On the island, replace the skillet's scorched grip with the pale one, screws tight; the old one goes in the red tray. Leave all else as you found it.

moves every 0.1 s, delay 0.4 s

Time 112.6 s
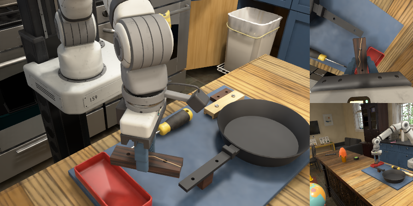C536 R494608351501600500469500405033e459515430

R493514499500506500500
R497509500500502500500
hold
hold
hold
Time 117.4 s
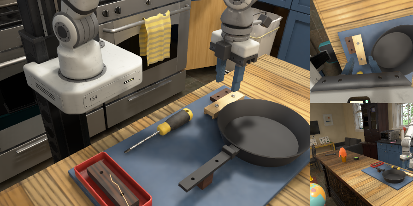C536 R546609420499600500560500420044e474507461

hold
R499500500
R499502500
R498506500500499500500
R498511499
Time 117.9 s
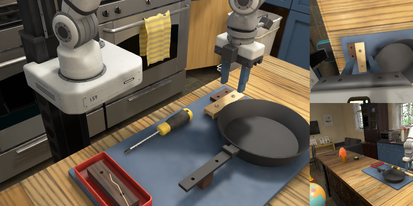C536 R550612424500600500566500425044e478509462

R498516499500498500500
R498519499
R499519500
R499515500
R500511501
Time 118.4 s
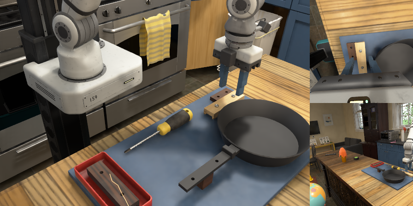C536 R549615423500600500566500425044e478509461

R500506500
hold
hold
R500500500500500500460
R500500500500500500460
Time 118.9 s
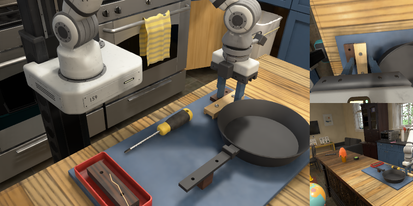C536 R549623423500600500567500426044e481511460

R500500500500500500460
R500500500500500500463
hold
hold
hold
hold
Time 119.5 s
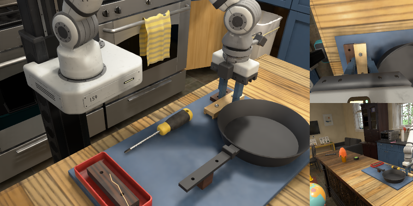C536 R549624423500600500567500426033e482511459

R500494500
R500487500
R500476499
R499469497
R496467489
R493471480
R488480465
R484489454
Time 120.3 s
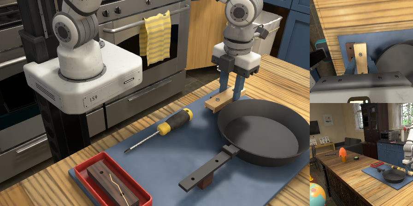C536 R549617423500600500567500426033e480510460

R481497445
R480500441
R479502440
R479501440
R479501440
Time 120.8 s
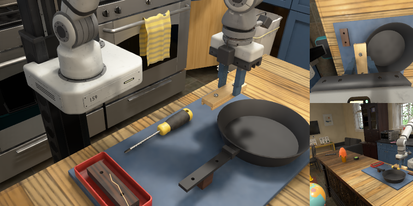C536 R543606407500600500567500426033e475508457

R480502441499499500500
R482504447
R485505456
R489505469
R493505481
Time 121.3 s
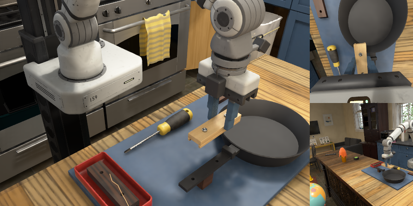C536 R533607376500600501567500426033e475515442

R497503492
hold
hold
hold
R500500500
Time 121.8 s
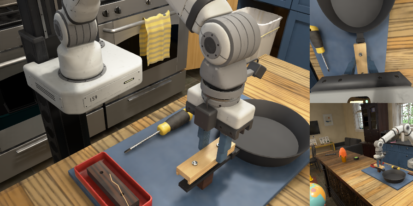C536 R527609358500600500568500427033e475523430

hold
R500501500
R499503500
R499505501
R499508501
R500509500
R500508500
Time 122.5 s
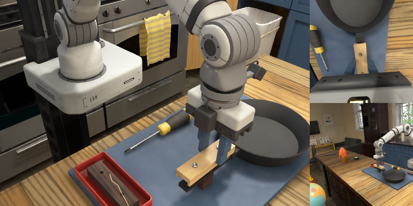C536 R528610358500600500568500427033e475523429

R500506500
R500504500
R500505500
hold
hold
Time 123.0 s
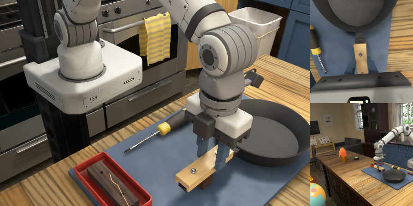C536 R527613358500600500568500427033e476524429

R500503500
R500500500
R500499500
R500498500500501500500
R500498500
R500500499
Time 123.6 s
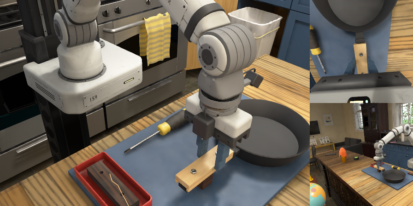C536 R527613358501600500568499427033e475524429

R500503499
R500504500
R500504501
R500503501
R500503500
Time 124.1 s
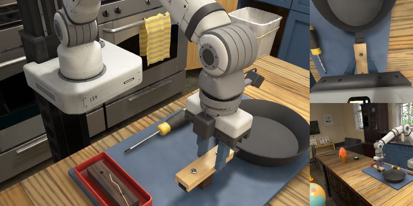C536 R527613357500600500567500426033e476524429

hold
hold
R500500500500500500512
hold
hold
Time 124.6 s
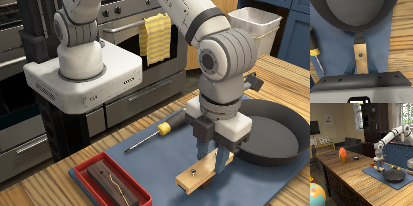C536 R528615358500600500567500426033e476524428

R500500500
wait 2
R500496500
R500490500
R499482503499500501500
R498476507498500503500
R496475516494500507503
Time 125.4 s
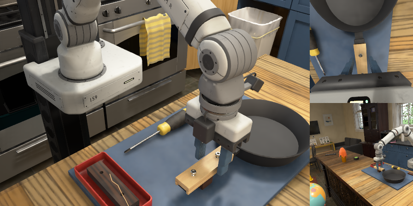C536 R528615357500600500567500426045e476525428

R494479527490500512500
R491486540486500517506
R489493550482501521500
R487498556480501524503
R487499558480500524500
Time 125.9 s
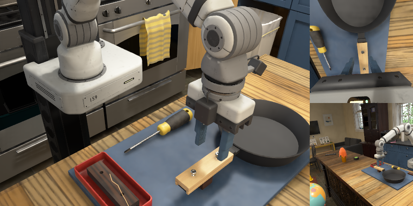C536 R527606360496600496567500426045e475520433

R488503554482500521500
R490509550485500517500
R492514541490500512500
R495516531495500507500
R496512519
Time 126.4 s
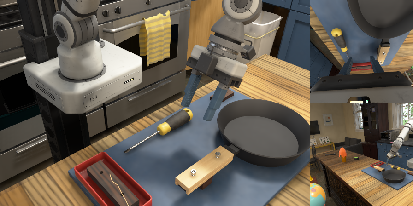C536 R520603385462586466567500425054e476510454

R498506508
hold
R500500500
hold
R500503500
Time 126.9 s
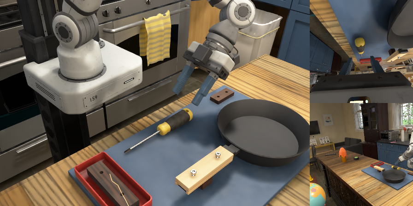C536 R516609404447570452567500426054e481510463

R500509499500501500500
R500515498
R500520497
R499523497500501500500
R498523497
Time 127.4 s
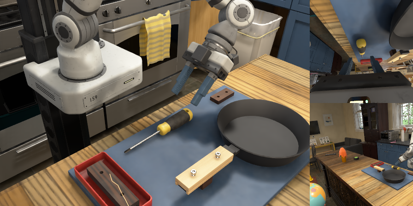C536 R516609405447571453567500425054e481510463

R498519498
R498514499
R498508500
R499504500
hold
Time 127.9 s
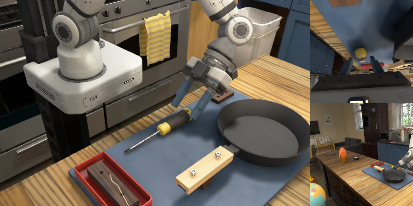C536 R516620403446571454565500424054e487514460

hold
R500500500500500500460
R500500500500500500460
R500499500500500500460
R500499500500500500460
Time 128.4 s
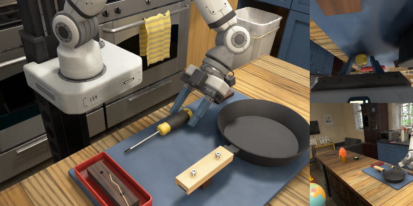C536 R516624403446571454565500424054e489516458

R500500500500500500461
hold
hold
hold
hold
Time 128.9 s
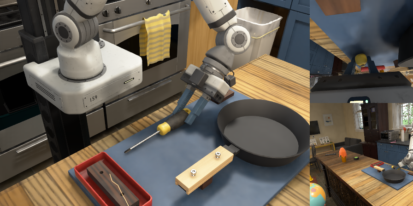C536 R516624403446571454565500424033e489516458

hold
R500493500
R500485499501500499500
R502472497502501497500
R505463493504501494500
R510455487507503490500
R514449481509504485500
R515446475512505482500
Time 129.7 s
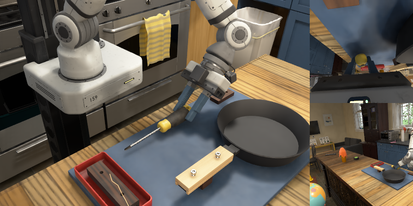C536 R516620403447572454565500424033e487515459

R514445471514506480500
R513448467515506478500
R510451465514507477500
R505456464513507476500
R502461464511508475500
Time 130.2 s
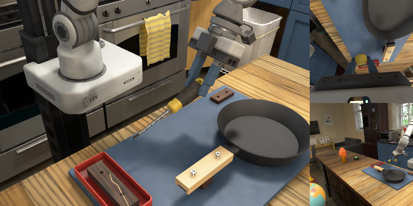C536 R522595394464589471560498420033e474507460

R498467463510508474500
R495471463510508473500
R492476462511509472500
R490480461512509473500
R489487463512508475500
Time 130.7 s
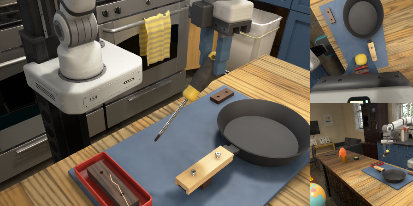C536 R526572376504600497548496412033e465507450

R489493466511507477500
R491500474509505482500
R493506482507503487500
R497510491504502493500
R498510496
